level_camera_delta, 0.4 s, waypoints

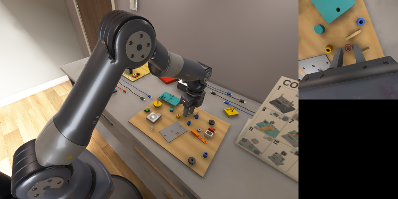R 191 495 454, 0 100 0, 83 0 56, 32. Base. Camera 522, 0 67 74, 100 0 0

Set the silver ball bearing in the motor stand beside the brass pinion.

R499503500500500500468 B500500500
